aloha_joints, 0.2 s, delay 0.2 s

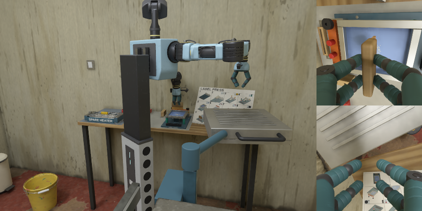R joints 88 88 -83 118 -88 94 99, 387 -386 1216, 0 0 -100, -35 94 0, 21, tips 19 -18 131, 19 18 131, -19 18 131, -19 -18 131. L joints 80 36 -117 122 -128 77 -47, 360 134 1015, 21 16 -97, -78 -57 -26, 9, tips 19 11 129, 19 -14 130, -19 -13 130, -19 12 130. Torso joints 922. Base. Camera -789 -1119 1426, 59 77 -25, 79 -61 -2
[1.398, 0.634, -2.045, 2.131, -2.235, 1.352, -0.820, 0.08, 0.019, 0.011, 0.129, 0.019, -0.014, 0.130, -0.019, -0.013, 0.130, -0.019, 0.012, 0.130, 1.540, 1.543, -1.453, 2.053, -1.529, 1.646, 1.725, 0.18, 0.019, -0.018, 0.131, 0.019, 0.018, 0.131, -0.019, 0.018, 0.131, -0.019, -0.018, 0.131, 0.922, 0.000, 0.000, 0.000]

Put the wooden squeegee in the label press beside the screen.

[1.263, 0.388, -2.029, 2.202, -2.279, 1.509, -0.527, 0.00, 0.019, -0.024, 0.103, 0.019, 0.035, 0.082, -0.019, 0.035, 0.081, -0.019, -0.035, 0.082, 1.540, 1.543, -1.453, 2.053, -1.529, 1.646, 1.725, 0.18, 0.018, -0.018, 0.131, 0.019, 0.018, 0.131, -0.019, 0.018, 0.131, -0.019, -0.017, 0.131, 0.922, 0.000, 0.000, 0.000]
